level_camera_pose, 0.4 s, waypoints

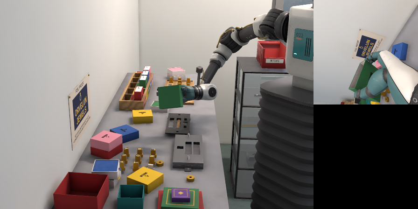R 58 521 1623, -34 -31 -89, -93 21 29, 86, tips 15 -4 124, 24 97 125, 6 97 125, -10 43 57, -22 41 52. Base. Camera 738, 0 34 94, 100 0 0
R514630656466469411407521529086t500500500i500500500m500500500r500500500l500500500 B500500500

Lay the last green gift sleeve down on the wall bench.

R538644646492507401400500508071t502509502i500495501m500496500
